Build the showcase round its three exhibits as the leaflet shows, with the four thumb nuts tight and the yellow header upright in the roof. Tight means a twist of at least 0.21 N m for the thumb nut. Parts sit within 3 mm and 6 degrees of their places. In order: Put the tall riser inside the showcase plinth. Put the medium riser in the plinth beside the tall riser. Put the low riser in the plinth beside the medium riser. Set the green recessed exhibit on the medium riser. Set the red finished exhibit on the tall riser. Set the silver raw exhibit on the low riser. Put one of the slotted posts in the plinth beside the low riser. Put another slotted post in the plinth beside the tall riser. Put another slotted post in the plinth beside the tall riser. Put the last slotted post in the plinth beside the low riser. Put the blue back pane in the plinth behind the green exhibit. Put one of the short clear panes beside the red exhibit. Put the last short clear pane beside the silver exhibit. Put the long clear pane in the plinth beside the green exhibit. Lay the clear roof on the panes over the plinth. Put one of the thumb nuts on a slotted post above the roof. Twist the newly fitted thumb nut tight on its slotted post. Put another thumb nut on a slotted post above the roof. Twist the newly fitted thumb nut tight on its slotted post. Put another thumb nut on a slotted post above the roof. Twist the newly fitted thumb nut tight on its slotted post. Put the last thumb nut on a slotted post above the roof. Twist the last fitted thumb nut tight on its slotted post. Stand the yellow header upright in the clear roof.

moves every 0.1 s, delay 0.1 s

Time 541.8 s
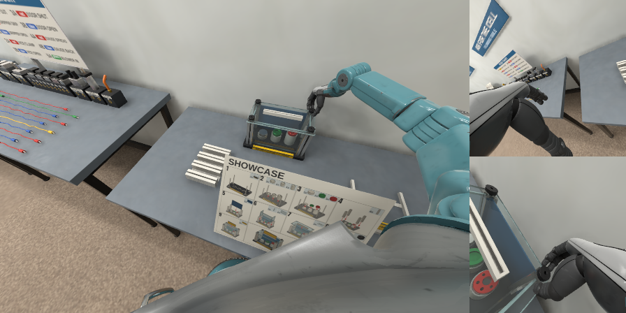C552 R590607399501600499489501599035t515521624i524572626m506572625e608555305 L382544283500600500534500406096t515512623i521394624m504394625e371544210 E480552

R500499501501470501500
hold
R499500500500497500500
hold
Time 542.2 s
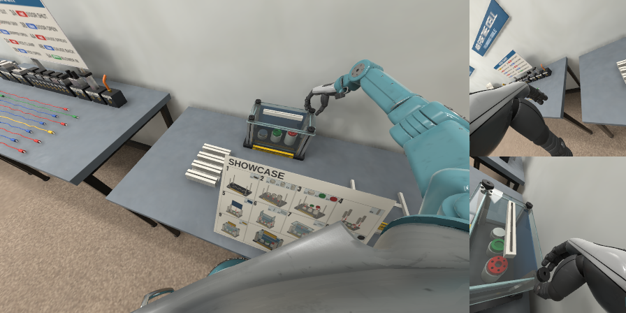C552 R590606399500600500449500586035t515521624i524572626m506572625e603555309 L382544283500600500535500406096t515512623i521394624m504394625e371544210 E480552

R500500500
Rt500505500i499495500m500497500
Rt500506500i499494500m500491500
Ri500494500m500496500
Rt500505500i500494500m500495500
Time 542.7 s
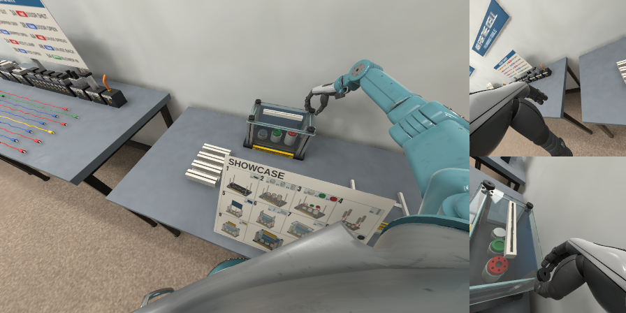C552 R590606400500600500449500586029t515525624i524568626m506569625e602555309 L382544283500600500535500406096t515512623i521394624m504394625e371544210 E480552

R500500499500501500500t500504500m500501500
Rt500500499i500498499m500499500
R501500499500502500500t501507498i499495498m500497499
R500500500500504500500t501513496i499491497m500492497
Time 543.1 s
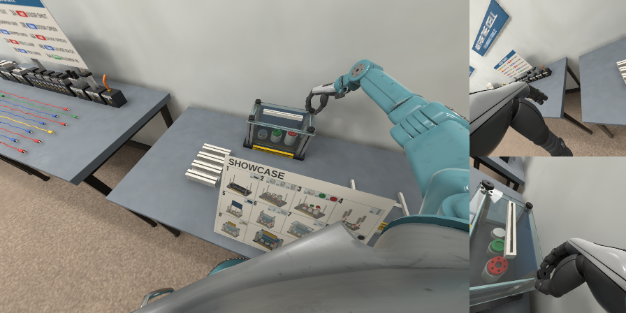C552 R590606399500600500450500586023t515528624i524565626m506567625e603555309 L382544283500600500534500406096t515512623i521394624m504394625e371544210 E480552

R500500500500510500500t502517495i498489497m500491496
R500500499500524499500
R500500499500536499500
R500500499500543500500e505507493
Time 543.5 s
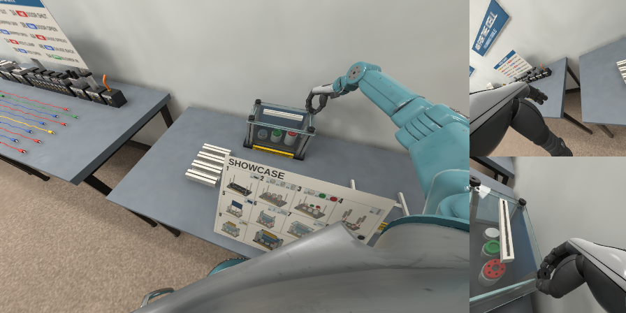C552 R590606399500600500466500594020t515530624i524564625m506565625e606555306 L382544283500600500534500406096t515512623i521394624m504394625e371544210 E480552

R500500500500548501500m499491497
R500500500500550500500
R500500500500551499500
R500500500500551500500
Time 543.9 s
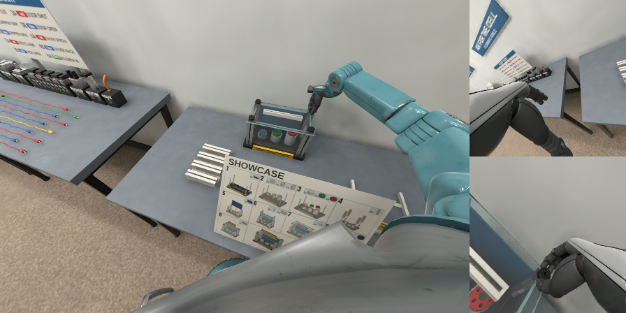C552 R589606399500600500539500592019t515530624i524564626m506565625e602559308 L382544283500600500535500406096t515512623i521394624m504394625e371544210 E480552

R500500500500551500500
R500500500500548499500
R500500500500544499500
R500500499500534499500
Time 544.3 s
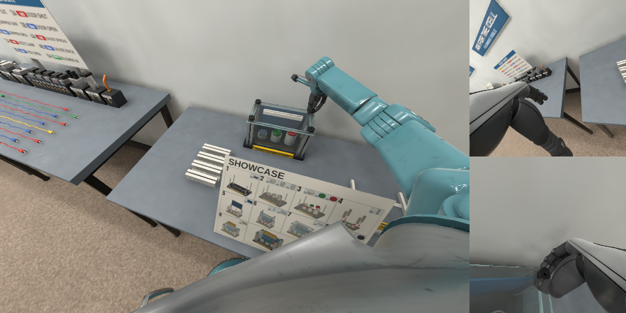C552 R589606400499600500590500545019t516530624i524564625m506564625e583559318 L382544283500600500535500406096t515512623i521394624m504394625e371544210 E480552

R500499499500518499500t501516495m500494498
hold
hold
hold
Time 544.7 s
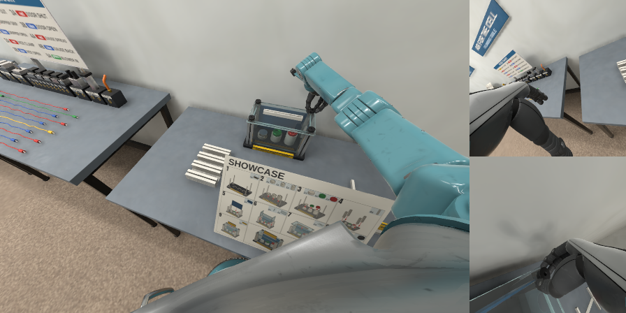C552 R589606400500600500598500522020t516530624i524564626m506564625e576556321 L382544283500600500535500406096t515512623i521394624m504394625e371544210 E480552

Rt501513497i499492498m500494498
R500500499499495500500t500505499i500497499m500498499
R501500499500480501500t500499500i500501500m500501500
R501500499500464501500t500499500
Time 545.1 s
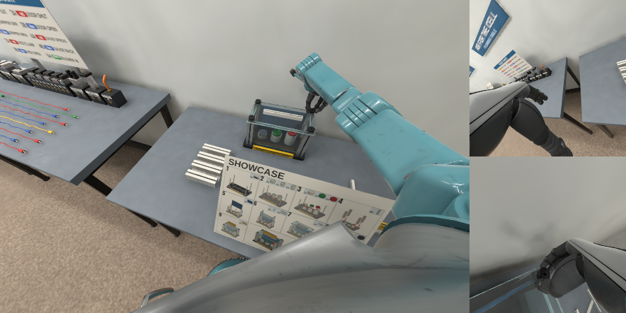C552 R589606400500600500596500527021t516529624i524565626m506565625e577557321 L382544283500600500535500406096t515512623i521394624m504394625e371544210 E480552

R501500499500453500500t500498500i499502500m500502500e555507474
R500500500500449500500t499498500i500502500m500503500
R499500499500447501500t499496500i500506500m500505500
R499500499500447501500t499494500m500505500
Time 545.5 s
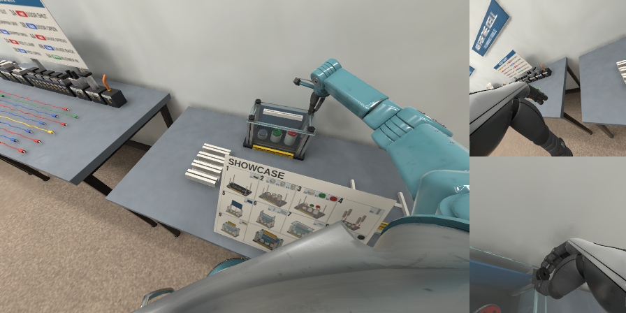C552 R590606399501600500560500580026t516526624i524567626m506567625e597560311 L382544283500600500534500406096t515512623i521394624m504394625e371544210 E480552

R500499499500449501500t499496500m501504500
R500499500500451501500e514491491
R500498501501453501500
R500498501501456501500
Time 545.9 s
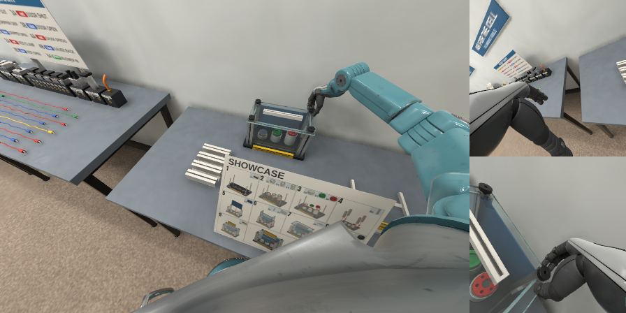C552 R590606399500600499486501599035t515522624i524572626m506572625e607557305 L382544283500600500534500406096t515512623i521394624m504394625e371544210 E480552

R500499501501459501500
R499500500501473501500
R499500500501489500500
hold
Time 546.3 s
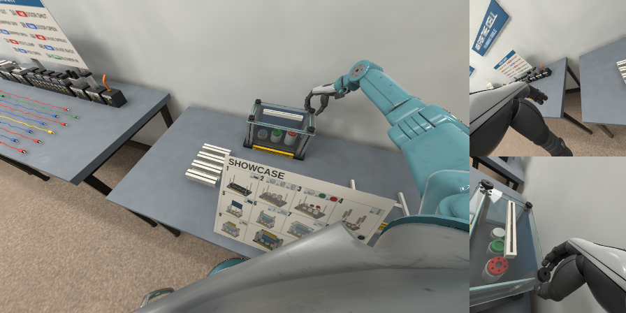C552 R590606399500600500449500586036t515521624i524572626m507572625e602557309 L382544283500600500535500406096t515512623i521394624m504394625e371544210 E480552

hold
hold
Rt500505500i500493499m500496500
Rm500490500
Rt500505500m500496500
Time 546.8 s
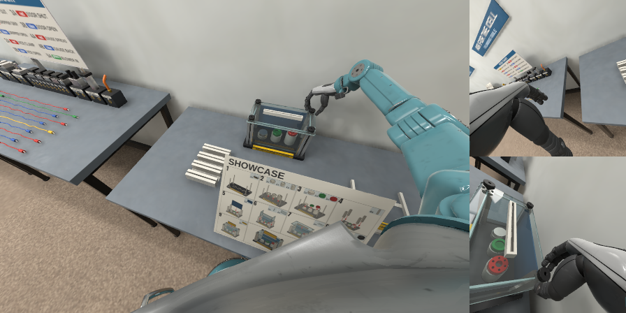C552 R590606399500600500449500586031t515524624i524569625m507570625e602557309 L382544283500600500535500406096t515512623i521394624m504394625e371544210 E480552

R500500501500501500500t500504500i500501500m500495500
Rt500504500i500501500m500501500
R500500500500502500500
R500500500500504500500t500504499i499497500m500497499
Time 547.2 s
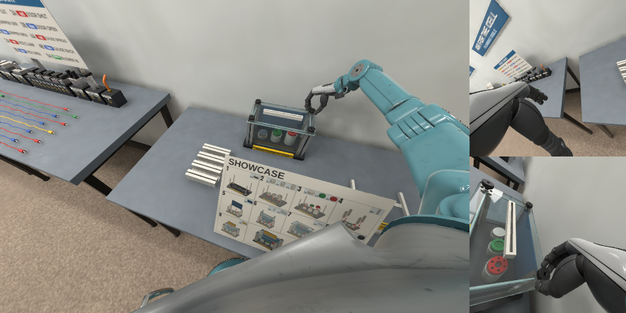C552 R590606400500600500450500587025t515528624i524568625m507567626e602557309 L382544283500600500535500406096t515512623i521394624m504394625e371544210 E480552

R500500500500508500500t501509497i499495499m500494498
R500500500500521500500t501511497i499494499m499493498
R500500499500533500500t501511497
R499500499500542500500t501513497i499494499m499493498e507507492
